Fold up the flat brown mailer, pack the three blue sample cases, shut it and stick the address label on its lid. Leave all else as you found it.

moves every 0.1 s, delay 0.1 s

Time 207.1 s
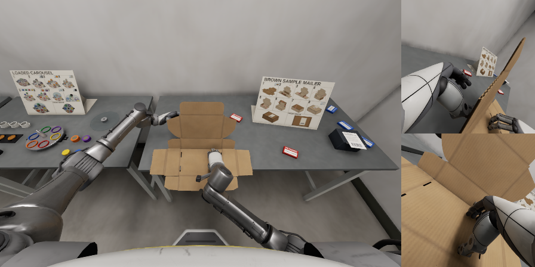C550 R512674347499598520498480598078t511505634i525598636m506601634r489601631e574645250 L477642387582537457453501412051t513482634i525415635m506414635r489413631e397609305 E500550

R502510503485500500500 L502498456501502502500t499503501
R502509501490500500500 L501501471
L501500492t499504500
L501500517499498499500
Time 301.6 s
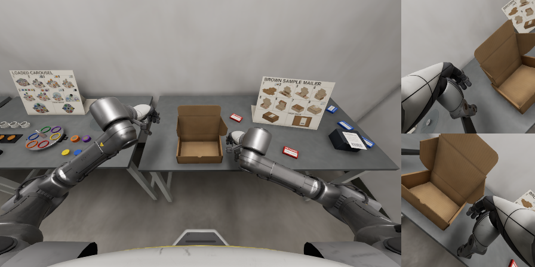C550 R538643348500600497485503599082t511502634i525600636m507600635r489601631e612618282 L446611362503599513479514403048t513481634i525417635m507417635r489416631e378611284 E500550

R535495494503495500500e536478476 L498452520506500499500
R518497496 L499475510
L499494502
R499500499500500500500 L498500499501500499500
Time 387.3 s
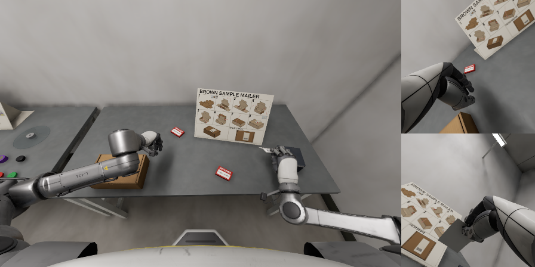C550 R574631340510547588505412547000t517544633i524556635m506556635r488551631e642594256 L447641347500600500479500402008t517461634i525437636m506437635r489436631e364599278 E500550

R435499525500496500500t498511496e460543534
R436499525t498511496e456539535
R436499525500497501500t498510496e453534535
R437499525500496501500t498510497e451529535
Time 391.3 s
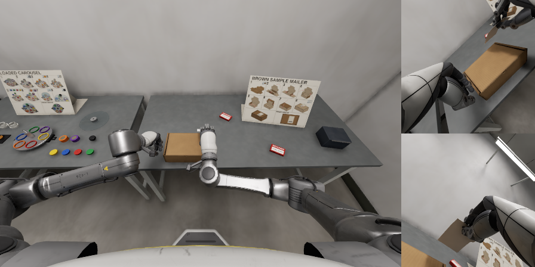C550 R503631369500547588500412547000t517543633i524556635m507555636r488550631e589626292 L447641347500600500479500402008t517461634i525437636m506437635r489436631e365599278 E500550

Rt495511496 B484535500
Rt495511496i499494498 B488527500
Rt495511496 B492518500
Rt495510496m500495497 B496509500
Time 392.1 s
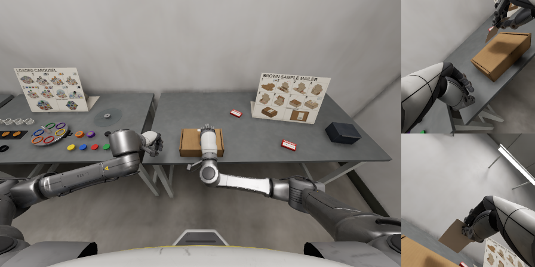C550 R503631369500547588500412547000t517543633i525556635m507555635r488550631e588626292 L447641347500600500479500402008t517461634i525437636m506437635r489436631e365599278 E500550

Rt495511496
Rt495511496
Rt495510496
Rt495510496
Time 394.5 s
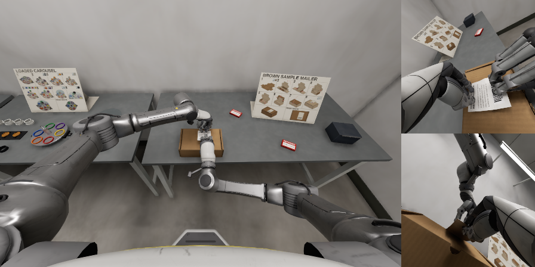C550 R503651370500547588500412547000t517543634i525556635m507555635r488550631e583629289 L503655390496600498407496463008t517461634i525437636m506437635r489436631e415588327 E500550

Rt495511496 L498506498
Rt495511496 Li500497501
Rt495511496 Lm500498501
R500499499498501500500t496508497i499496498m500497498 Li500496501
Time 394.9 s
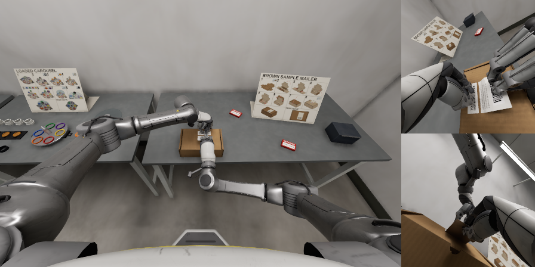C550 R503651371500547588500412547000t517543634i525555635m506556635r488550631e584629289 L504657391497600499407497463006t517462634i525440635m506439635r489436631e416590327 E500550

R500498500493501500500t499502499i500499499m500499499 Li500495501m500497501
R500497501487500500500t500499500i500501500m500501500
R500497501484500500500r500501500 Lt500501500i501495501
R500497501483500501500t500499500i500501500m500501500r500502500 Li501495502
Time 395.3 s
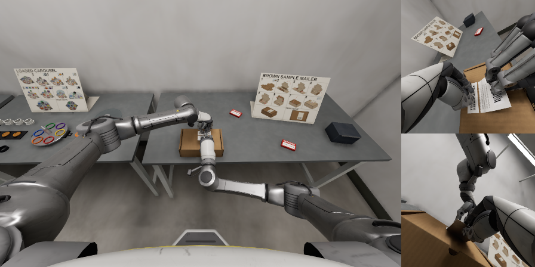C550 R503651371501558582500418558000t517542634i525556635m507557636r488550631e585630289 L504657391497600499407497463007t517461634i524439635m506438635r489436631e416590327 E500550

R500497501483500501500t500498500i500501500m500501500r500502500e502498503
R500497502483500500500t499496500i500504500m500504500r500504500 Lm500497502
R500498502483500500500t499491500i500509500m500509500r500508500 Li501494502
R500497501483500500500t498487500i500511500m500511500r500512500 Lm501497502
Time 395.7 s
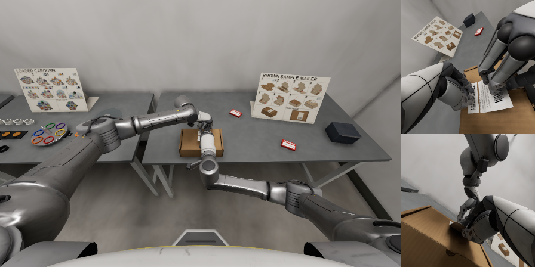C550 R503651371500576565501435576004t517539634i525559635m507560635r488553631e585629289 L504656391497600499407497463007t517462634i524439635m506438635r489436631e416590327 E500550

R500497500484500500500t498488500r500509500 Li501493502
R499497498485500500500t498490500r500510501e497495510
R499497493488500500500t499493500r500507501 Lm500496502
R499498490492500500500 Li501492502m500496502
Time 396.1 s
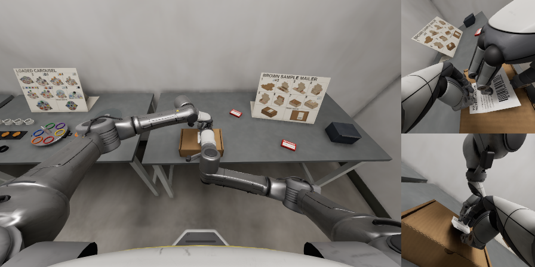C550 R503651371500588547501453588024t515529633i525569635m507569635r488567631e584628291 L504656391497600499407497463008t516462634i525439635m507438635r489436631e416590327 E500550

R500498492496500500500
Rt500498501 Li501493502m500496502
Rt501505501
R500500500t501507501
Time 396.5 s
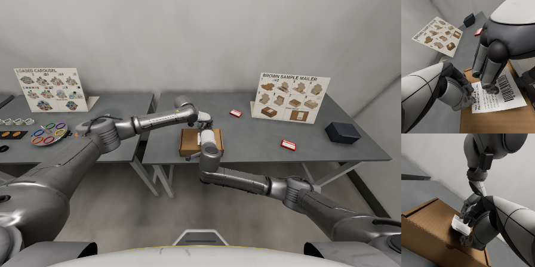C550 R503651369500591542500458591029t514524634i525569635m507569635r488570632e584628292 L504656391497600500407497463009t516462634i525437635m507437635r489436631e416590327 E500550

Rt501506500
Li501493503
hold
Rt500501500
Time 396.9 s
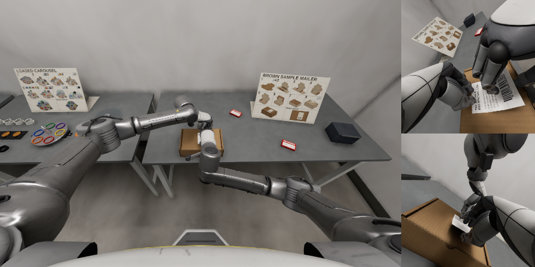C550 R503651368500591543500457591022t515531634i525569635m507569635r488570632e584628292 L504656391498600500407498463009t516462634i525438636m507437636r489436631e416590327 E500550

L500500500500500500500i502492502m500497502
hold
hold
Lm500498500
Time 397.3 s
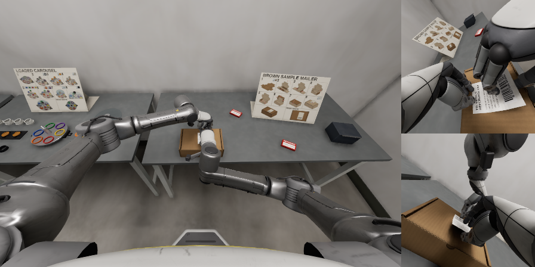C550 R503651368500591542500458591021t515532634i525569635m507569635r488570632e584628292 L504656391498600500407498463011t516462634i526435637m507436637r489436631e415589327 E500550

Li500496500
L500499499500500500500i500497500
Lm499500500
Li500499500m500501500
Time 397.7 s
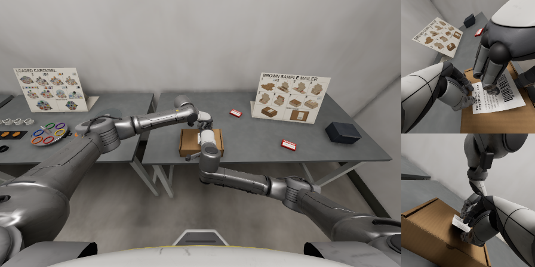C550 R503651368500591542500458591021t515532634i525569635m507569635r488570632e584628292 L504656391498600500407498463012t516462634i526433636m507434636r489436631e415589327 E500550

Li500501500m500502499
Lt500501500i499500500m500501499r500499500
R510490487 Lt499504500i500499499m500497499r500496500
R523478472 Li500499499
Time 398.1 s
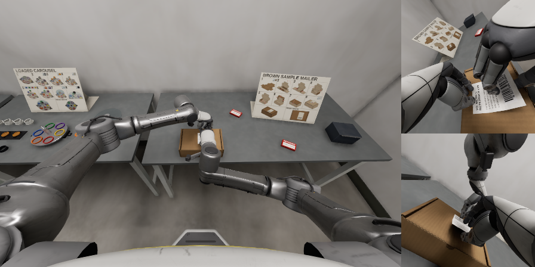C550 R503651368500591542500458591021t515532634i525569635m507569635r488570632e584628291 L504656390498600500407498463012t516463634i525433636m506436635r489436631e415589327 E500550

R537472463e536496481 L500497498500500501500i500500499
R545473464e544492479 L499494497499500501500
R549476466e547488477 L499495488
R550477468e547485474 L499498476
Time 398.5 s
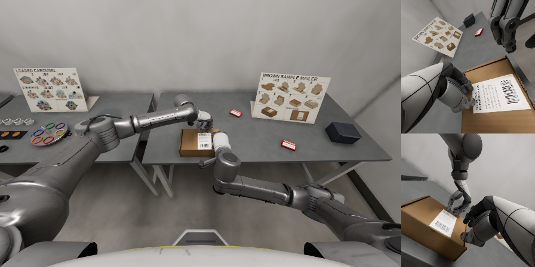C550 R518640354500590543500457590021t515532634i525569635m507569635r488570632e597626284 L503655390497600499407497463017t516466634i525433635m506433635r489433631e415589327 E500550

R536482477 L499505475
R516491488 L499509485
L499510495
L499506499
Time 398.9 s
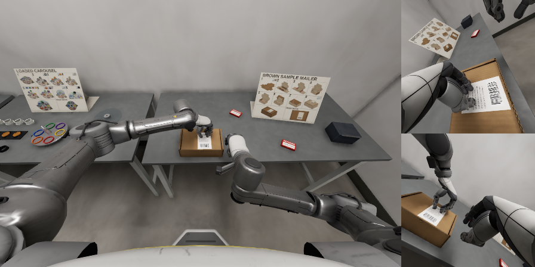C550 R530634347500590543500457590021t515532634i525569635m507569635r488570632e611622277 L503656383497600499407497463017t516466634i525434635m506433635r489432631e410591325 E500550

L498500499i500499501m500499501
L498493498
L499492490i500499501
L500494478
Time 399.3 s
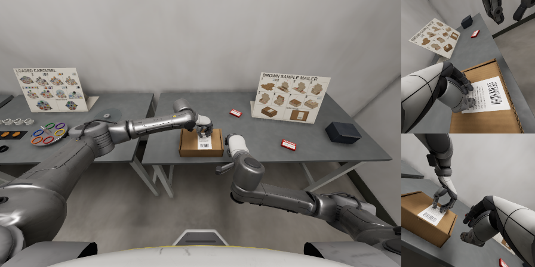C550 R530635347500591542500458591021t515532634i525569635m507569635r488570632e611622276 L503655382497600499407497463017t516466634i525433636m506433635r489432631e410591324 E500550

L499503476
L499510484
L499510494
hold
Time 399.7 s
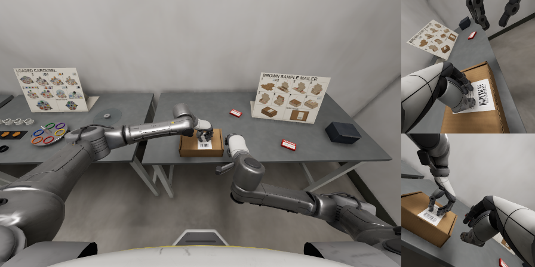C550 R530634347500590543500457590021t515532634i525569635m507569635r488570632e611622276 L503656376497600499407497463017t516466634i525433636m506433635r489432631e407594322 E500550

L499500498i500499500
L499493498
L499492490
L499494479
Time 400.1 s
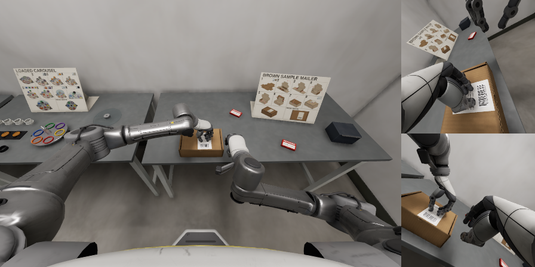C550 R530635347500591542500458591021t515532634i525569635m507569635r488570632e611622276 L503655375497600499407497463017t516466634i525433635m506433635r489432631e407594321 E500550

L499503477
L499509486
L500510495
hold
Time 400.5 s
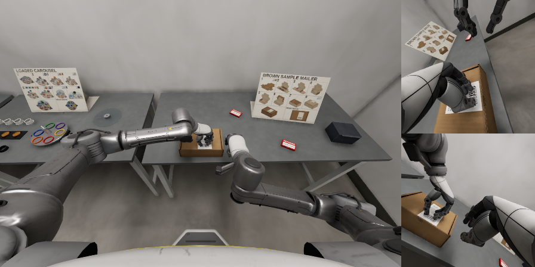C550 R530634347500591543500457591021t515532634i525569635m507569635r488570632e611622276 L503657368497600499407497463017t516466634i524433635m506433635r489432631e404596319 E500550

L499504499
hold
Li501498501m501498501
Lm501497501
hold
hold
Li500497501m500497502
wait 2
Rt500498500i500503501m500502500r500502500 L499493499t500502500i501494501m500494502r500497500
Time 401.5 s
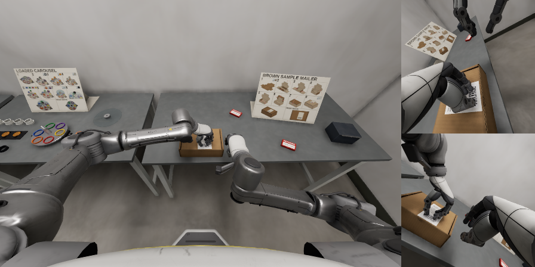C550 R530635347500591543500457591021t515532634i525569635m507569635r488570632e611622277 L503657369498600499407498463017t516466634i525434635m507434635r489432631e404597319 E500550

Rt499494500i500506501m500506500r500506500 L497482498500499501500t499506500i501489501m500489502r500494500
Rt499491500i500509500m500509500r500509500 L488468497500495500500t499509500i500490500m499488500r500491500
Rt498490500i500510500m500510500r500510500 L475463493500491500500t498510500i499492500m500492499r500490500
Rt498490500i500510500m500510500r500510500 L459470489500487500500t498510500i499492500m500493499r500489500
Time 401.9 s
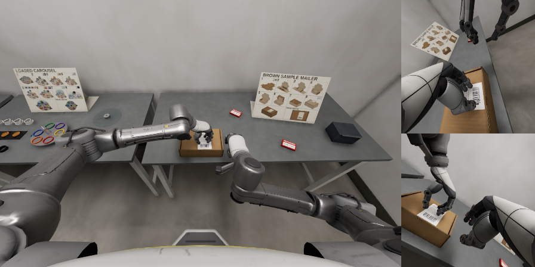C550 R530635347500591542500458591036t514525635i525577636m507577635r488577632e611622276 L500648367497600499409497459035t515474634i525423636m506421636r489425631e401594319 E500550

Rt499491500i500509500m500509500r500509500 L447481487501483499500t498510500i500491500m500492500r500489500
L442488486501481499500m500494500e452497466
L441489486500481499500
L442489486500481499500
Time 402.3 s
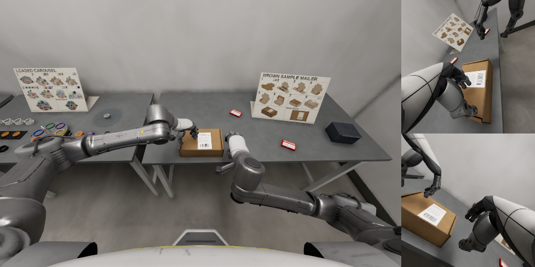C550 R530634347500591542500458591056t513515634i525587636m507587636r488588632e611622276 L479641363499600500421499439055t513484634i525413636m506413636r489412631e384592309 E500550

L446490487500482499500
L466493491500488500500
R500499499 L487497496
hold
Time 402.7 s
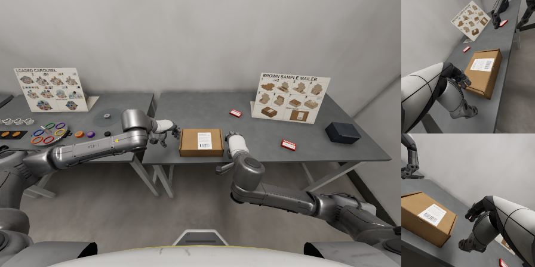C550 R530634347500590543500457590057t513514634i525587636m507587636r488588632e612622277 L462637359501600500435501424056t513485634i525413636m506413636r489412631e369590295 E500550

L501500500
hold
hold
hold
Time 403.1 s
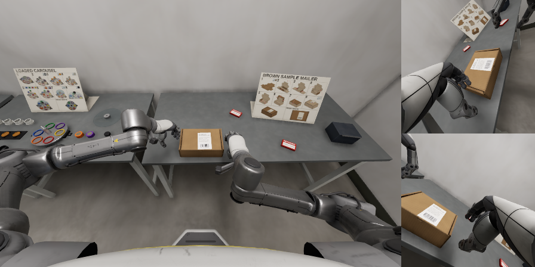C550 R530635347500591542500458591057t513514634i525587636m507587636r488588632e611622276 L462637359500600500435500424056t513485634i525413636m506413636r489412631e369589294 E500550

R500499498
hold
hold
hold
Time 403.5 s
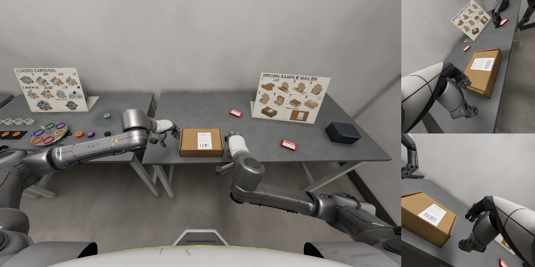C550 R530634347500591542500458591057t513514634i525587636m507587636r488588632e611622276 L462637359500600500435500424056t513485634i525413636m506413636r489412631e369589295 E500550

hold
hold
hold
hold
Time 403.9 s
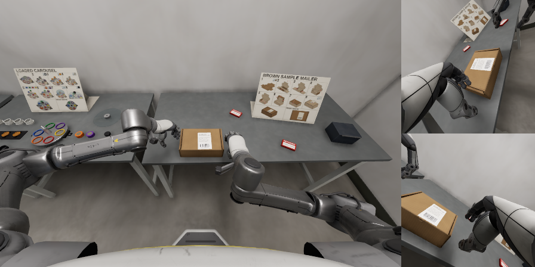C550 R530634347500591542500458591057t513514634i525587636m507587636r488588632e611622276 L462637359500600500435500424056t513485634i525413636m506413636r489412631e369589295 E500550

done
